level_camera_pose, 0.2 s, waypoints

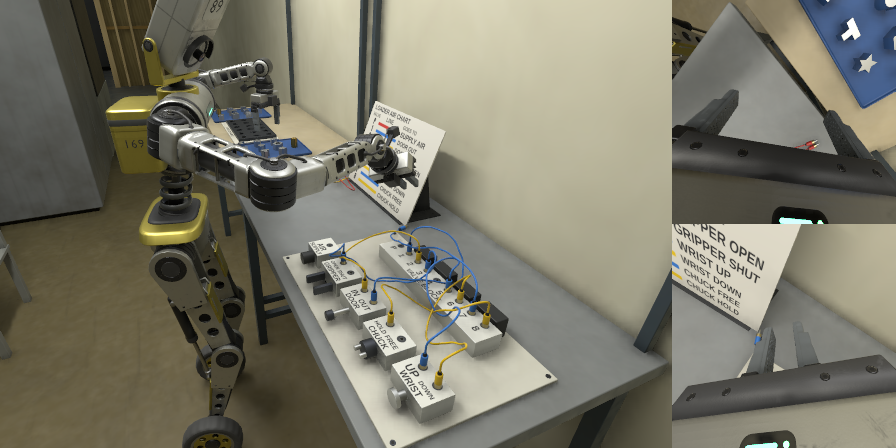R 199 437 1009, 58 65 49, 81 -40 -43, 24. L -264 425 1547, 0 100 0, 50 0 86, 110. Base. Camera 1491, 0 49 87, 100 0 0
R550609502558565549581460457024 L434606637500600500550500586110 B500500500

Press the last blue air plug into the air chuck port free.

R549618506558563552579471447024
